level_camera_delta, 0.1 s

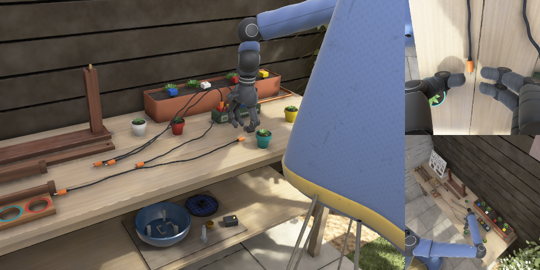R 161 636 1257, -1 100 0, -53 -1 85, 23, tips 0 -23 158, 15 22 160, -15 22 160. Base. Camera 687, 1 47 88, 100 -2 0

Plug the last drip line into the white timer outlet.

R498505496500500500500t500500500i500500500m500501500 B500500500
